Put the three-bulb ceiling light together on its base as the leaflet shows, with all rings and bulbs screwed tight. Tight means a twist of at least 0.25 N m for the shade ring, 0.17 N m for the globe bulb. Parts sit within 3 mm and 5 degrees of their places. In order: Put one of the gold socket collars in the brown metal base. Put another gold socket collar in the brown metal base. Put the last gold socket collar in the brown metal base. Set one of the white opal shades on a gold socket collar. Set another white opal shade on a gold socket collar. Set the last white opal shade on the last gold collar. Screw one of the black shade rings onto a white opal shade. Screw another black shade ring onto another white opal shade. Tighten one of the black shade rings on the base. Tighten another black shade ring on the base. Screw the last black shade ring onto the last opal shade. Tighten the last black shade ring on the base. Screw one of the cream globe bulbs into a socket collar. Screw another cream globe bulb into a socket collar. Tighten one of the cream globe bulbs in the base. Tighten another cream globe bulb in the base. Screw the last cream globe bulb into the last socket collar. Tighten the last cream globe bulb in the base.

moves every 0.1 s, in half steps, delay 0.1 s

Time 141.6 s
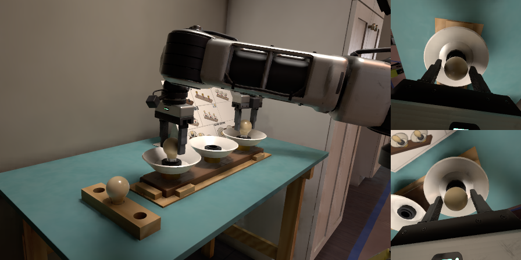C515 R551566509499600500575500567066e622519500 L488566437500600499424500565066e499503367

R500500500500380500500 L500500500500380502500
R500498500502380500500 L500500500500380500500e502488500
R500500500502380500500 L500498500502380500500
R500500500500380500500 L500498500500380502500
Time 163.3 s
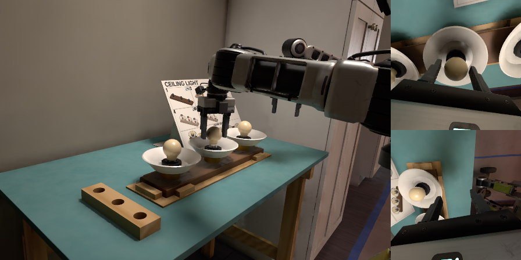C515 R581547491500600500586500449066e649512502 L519566473500600500586500551066e521508401

L500500500500380500500
L500500500500380500500
L500500500500380500500
L500500500500380500500
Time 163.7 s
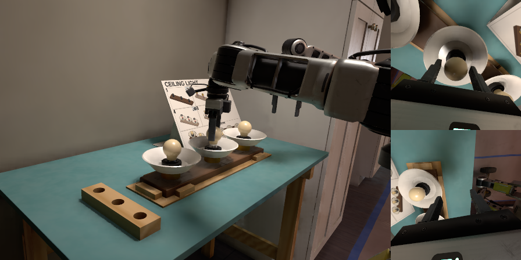C515 R581547491500600500586500449066e649512502 L519565473500600500515500599066e522506401

L500498500500380500500
L500498500500380500500
L500500500500380500500
L500500500500380500500
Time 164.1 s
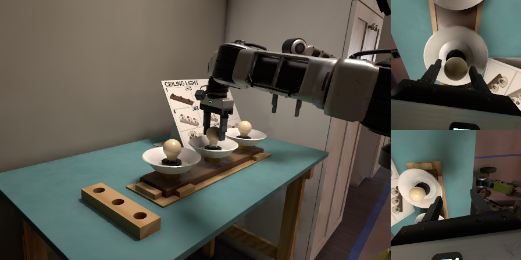C515 R581547491500600500586500449066e649512502 L519565473500600500432500573066e522506401

L500500500500380500500
L500500500500380500500
L500500500500380500500
L500500500500380500500e504486504
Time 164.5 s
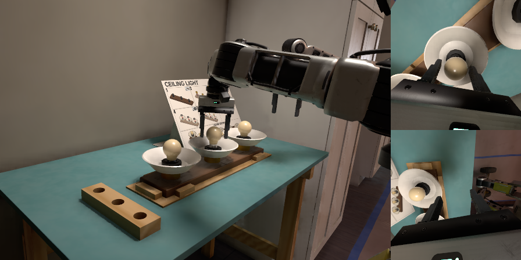C515 R581547491500600500586500449066e649512502 L519565473500600500400500492066e522505401

L500500500500380502500
L500498500500380502500
L500500500500380500500
L500498500500380500500
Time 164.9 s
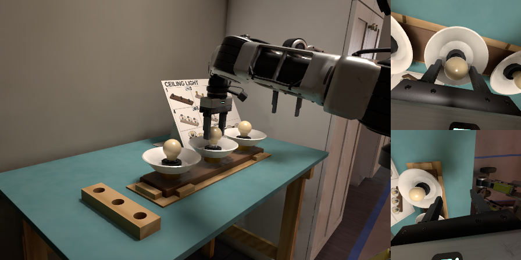C515 R581547491500600500586500449066e649512502 L519565473500600500435500424066e523502402

L500498500500384500500
L500500500500406500500
L500500500500434500477
L500500500500464500500
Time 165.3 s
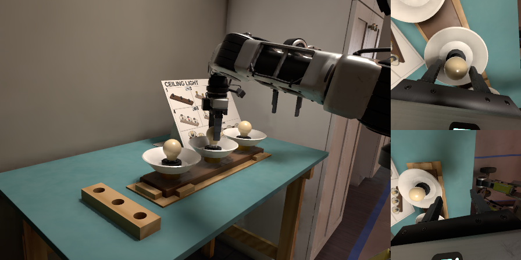C515 R581547491500600500586500449066e649512502 L519565473500600500522500402066e523501402

L500500500
hold
L500500500500508500500
L500500500500548500492
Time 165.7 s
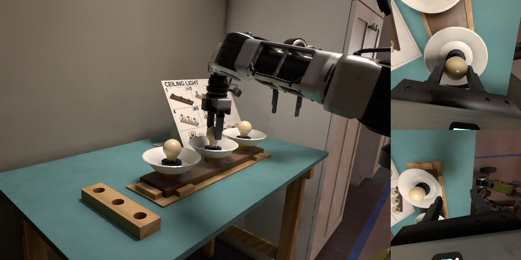C515 R581547491500600500586500449066e649512502 L519565473500600500538500407050e523501402

L500500500500590500500
L500502500500610500500
L500502500500614500500
L500500500500614500500
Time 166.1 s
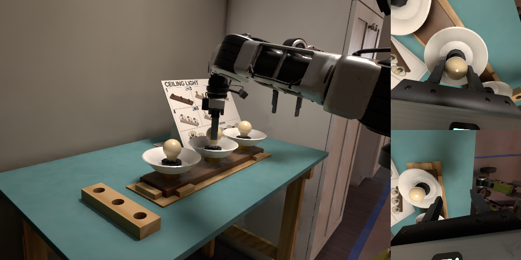C515 R581547491500600500586500449066e649512502 L519565473500600500483500401050e523502402

L500500500500614500500
L500500500500616500500
L500500500500616500500
L500500500500614500500
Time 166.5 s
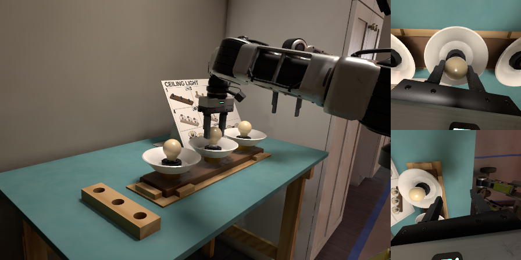C515 R581547491500600500586500449066e649512502 L519565473500600500414500449050e522504401

L500500500500614500500
L500500500498614500500
L500500500498614500500
L500500500500614500500
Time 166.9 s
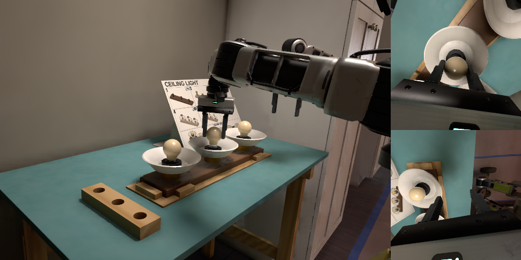C515 R581547491500600500586500449066e649512502 L519565473500600500405500531050e522505401

L500500500500616498500
L500500500500616498500
L500500500500614500500
L500500500500614500500
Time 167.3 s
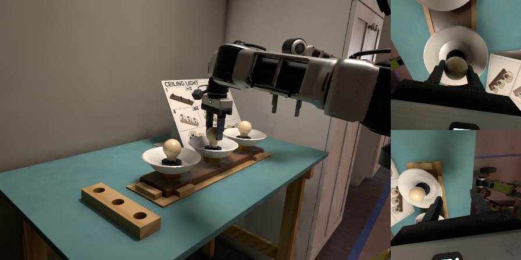C515 R581547491500600500586500449066e649512502 L519565473500600500452500588050e522506401

L500500500500614500500
L500500500500614500500
L500500500500616500500
L500500500500616500500
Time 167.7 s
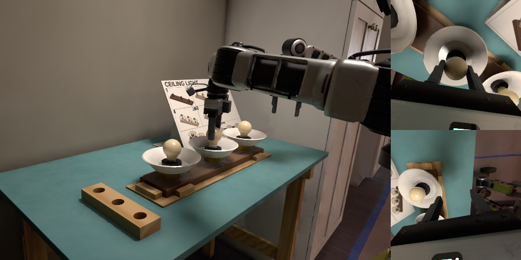C515 R581547491500600500586500449066e649512502 L519565473500600500544500590050e521507401

L500500500500606500500
L500500500498566500500
L500500500498524500500
L500500500500504500500
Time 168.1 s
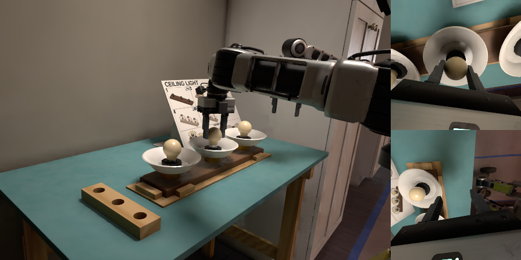C515 R581547491500600500586500449066e649512502 L519566473500600500592500539050e522508401

hold
hold
L500500500500500500516
hold
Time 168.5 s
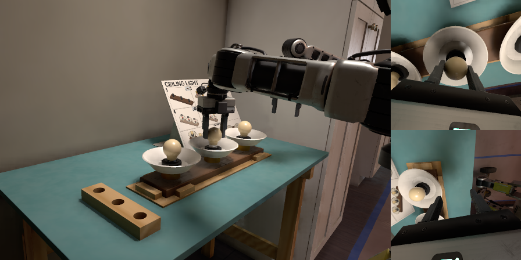C515 R581547491500600500586500449066e649512502 L519566473500600500593500537051e522508401

hold
hold
L500500500500492500500
L500500500500450500500
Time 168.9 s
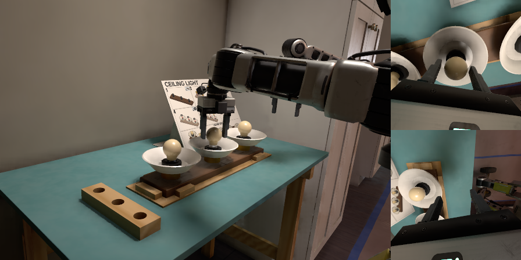C515 R581547491500600500586500449066e649512502 L519566473500600500592500538066e522508401

L500500500500406500500
L500500500500384500500
L500500500500380500500e502488502
L500500500500380500500
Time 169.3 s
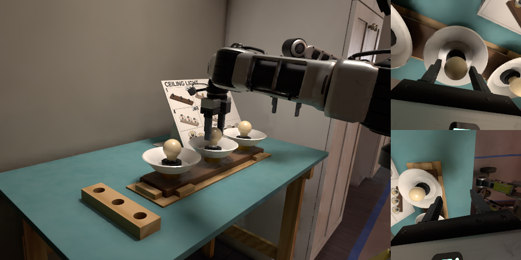C515 R581547491500600500586500449066e649512502 L519566473500600500547500588066e522508401

L500500500500380500500
L500500500500380500500
L500500500500380500500
L500500500500380500500
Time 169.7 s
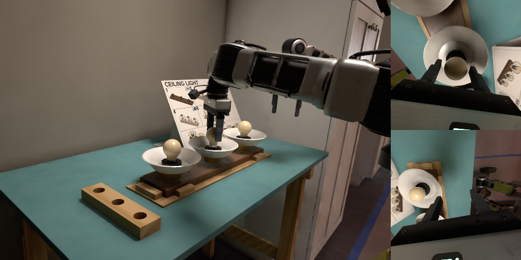C515 R581547491500600500586500449066e649512502 L519566473500600500460500592066e522506401

L500500500500380500500
L500500500500380500500
L500500500500380500500
L500500500498380500500
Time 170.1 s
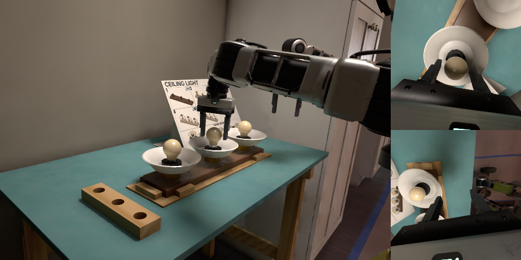C515 R581547491500600500586500449066e649512502 L519566473500600500403500526066e522505401

L500500500498380500500
L500500500500380502500
L500500500500380502500
L500500500500380500500
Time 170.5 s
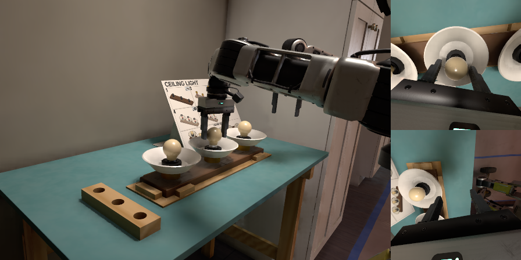C515 R581547491500600500586500449066e649512502 L519566473500600500420500441066e522504402

L500500502500380500500
L500500500500380500500
L500500500500384500500
L498500500500406500500
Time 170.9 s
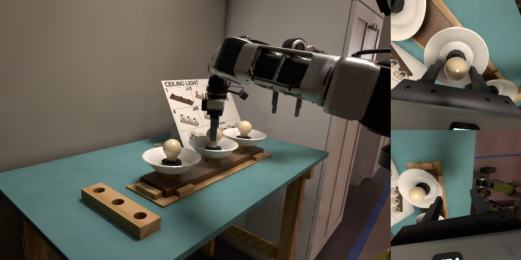C515 R581547491500600500586500449066e649512502 L519566473500600500485500401066e523503402

L500500500500434500478
L500500500500464500500
hold
hold
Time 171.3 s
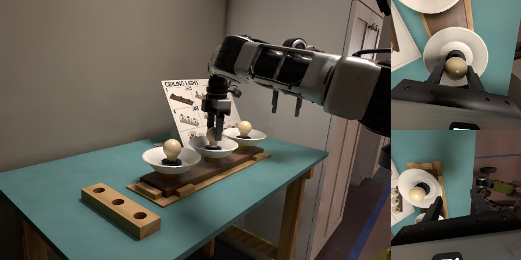C515 R581547491500600500586500449066e649512502 L519566473500600500537500407050e523503402

L500500500500508500500
L500502500500548500492
L500502500500590500500
L498502500500610500500
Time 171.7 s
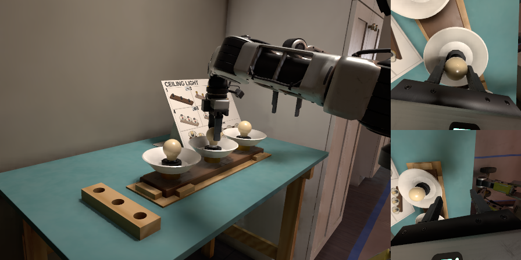C515 R581547491500600500586500449066e649512502 L519566473500600500514500401050e523503402

L498502500500614500500
L500502500500614500500
L500502502500614500500
L500502502500616500500
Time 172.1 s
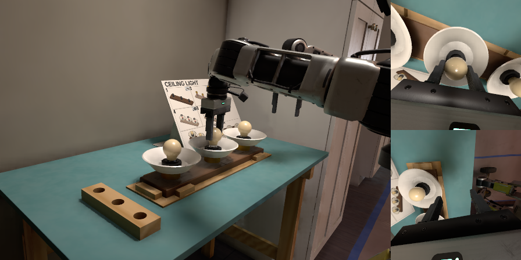C515 R581547491500600500586500449066e649512502 L519566473500600500435500424050e522504402

L500502502500616500500
L500502502500614500500
L500502502500614500500
L500502502500614498500
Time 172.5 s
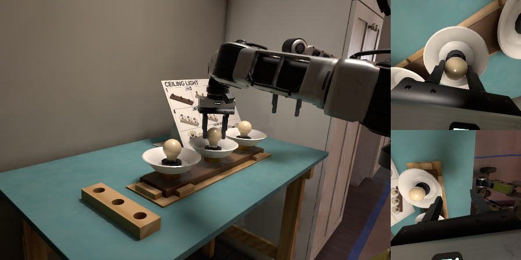C515 R581547491500600500586500449066e649512502 L519566473500600500400500499050e522505401

L500502502500614498500
L500502502500616498500
L500500500500616498500e500494500
L500500500500614498500
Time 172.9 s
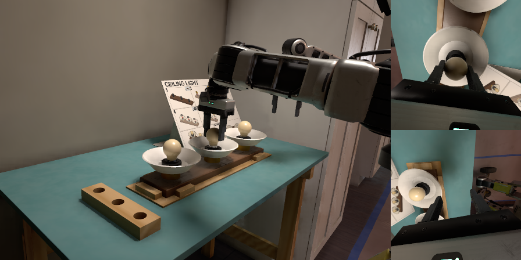C515 R581547491500600500586500449066e649512502 L519566473499600500434500575050e522507401

L502500500500614500500
L502500500500614500500
L500500500498616500500
L500500500498616500500
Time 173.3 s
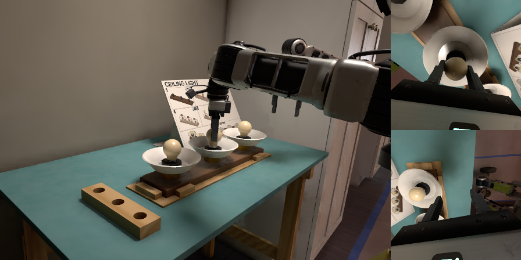C515 R581547491500600500586500449066e649512502 L519566473500600501514500599050e521506401

L500500500498614500500
L500500500498614500500
L500500500498606500500
L500500500500568500500
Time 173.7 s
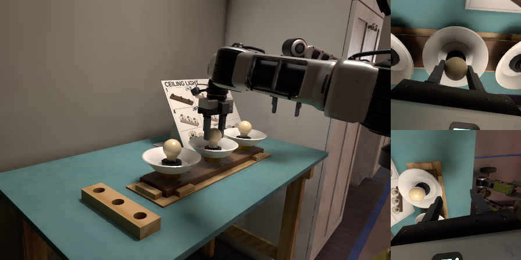C515 R581547491500600500586500449066e649512502 L519566473500600500584500555050e522507401

hold
hold
hold
L500500500500500500516
hold
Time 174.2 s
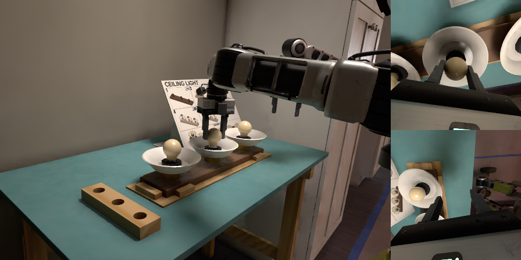C515 R581547491500600500586500449066e649512502 L519566473500600500593500537050e522508401

hold
hold
L500500500500474500500
L500500500500426500500
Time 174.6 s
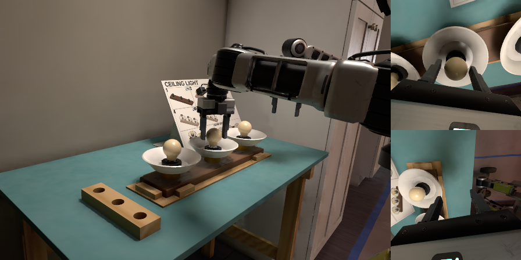C515 R581547491500600500586500449066e649512502 L519566473500600500593500537066e522508401

L500500500500392500500
L500500500500382500500
L500500500500380500500
L500500500500380500500
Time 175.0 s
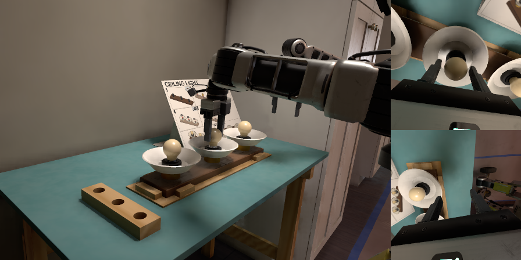C515 R581547491500600500586500449066e649512502 L519566473500600500547500588066e522507401

L502500500500380500500
L500502500500380500500
L500502500500380500500
L500500500500380500500
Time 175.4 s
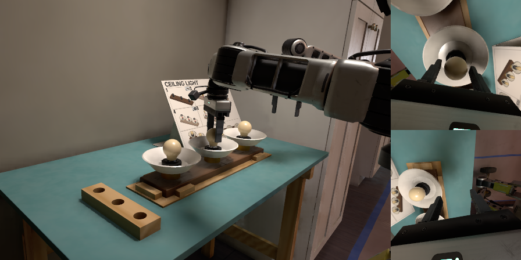C515 R581547491500600500586500449066e649512502 L519567473500600500461500592066e522507401

L500498500500380500500
L500500500500380500500
L500500500500380500500
L500500500500380500500e502488500
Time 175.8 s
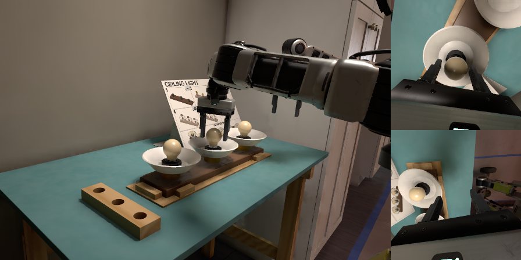C515 R581547491500600500586500449066e649512502 L519567473500600500404500526066e522506401

L500500500500380500500
L500500500500380500500
L500500500500380500500
L500500500500380500500
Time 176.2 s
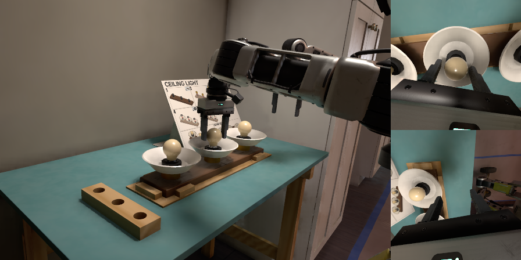C515 R581547491500600500586500449066e649512502 L519567473500600500419500441066e522504401

L500500500498380500500
L500500500498380500500
L500500500500394502500
L500500500500418500500
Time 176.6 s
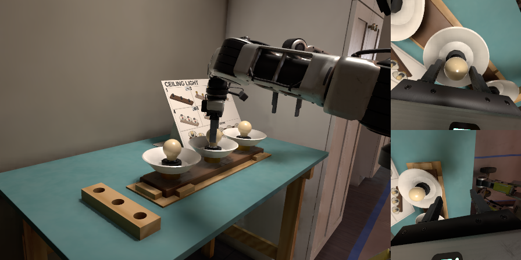C515 R581547491500600500586500449066e649512502 L519567473500600500496500400066e523503402

L500500500500448500478
L500500500500478500500
hold
hold
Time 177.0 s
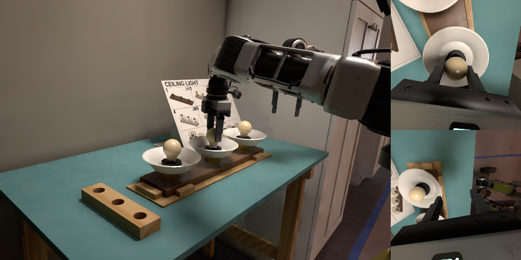C515 R581547491500600500586500449066e649512502 L519567473500600500537500407050e523503402

L500500500500524500492
L500500500500566500500
L500500500500596500500
L500500500500606500500
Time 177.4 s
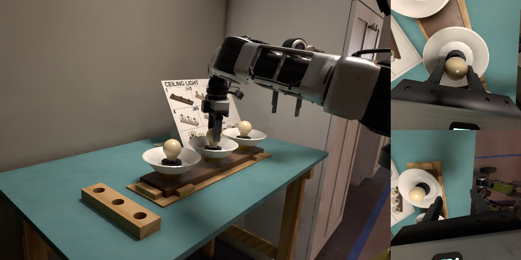C515 R581547491500600500586500449066e649512502 L519567473500600500516500401050e523503402

L500500500500606500500
L500500500500606500500
L500500500500608500500
L500500500500608500500
